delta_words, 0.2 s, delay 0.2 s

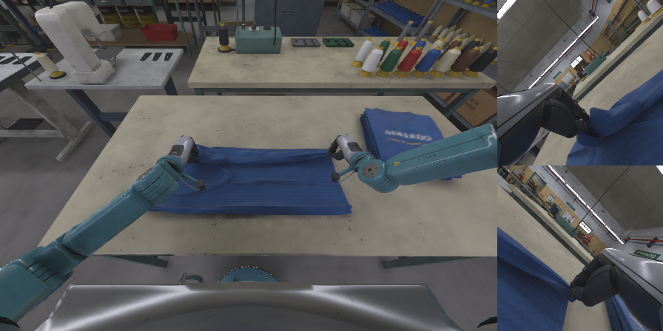R 314 475 410, 1 87 49, 0 -49 87, 0, tips 15 35 124, 21 47 124, 5 46 124. L -186 438 365, 0 87 50, -1 50 -87, 0, tips 13 -38 125, 22 -49 125, 2 -50 125. Base. Head 0 54. Camera 530, 0 81 58, 100 0 0

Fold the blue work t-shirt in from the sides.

R down 8 near 10 tipnear 1t503529488i497482491m500492495 L down 23 near 24 tipnear 1t506469486i496520490m503508495 B500500500 E500500
